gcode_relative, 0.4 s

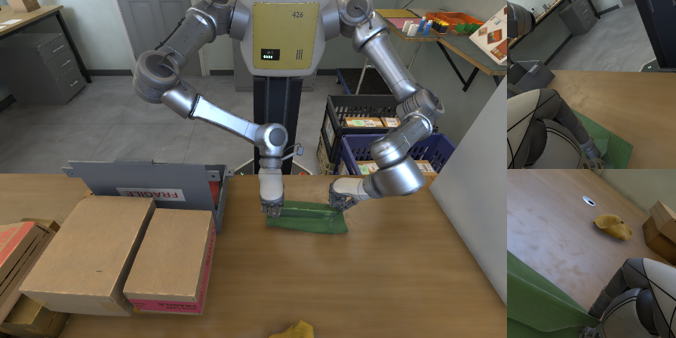R 616 -29 37, 0 0 -100, 100 -1 0, 0, tips 17 43 133, 18 59 134, 7 49 68, -11 46 60. L 595 171 47, 0 0 -100, 52 85 0, 0, tips 17 -43 133, 18 -58 134, 7 -49 68, -11 -46 60. Base. Camera 1099 -71 682, -72 -3 -69, -3 100 -1

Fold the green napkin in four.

T1 G91 G1 X-5.1 Y0.2 Z-4.6
T2 G91 G1 X-9.5 Y-0.4 Z-11.4
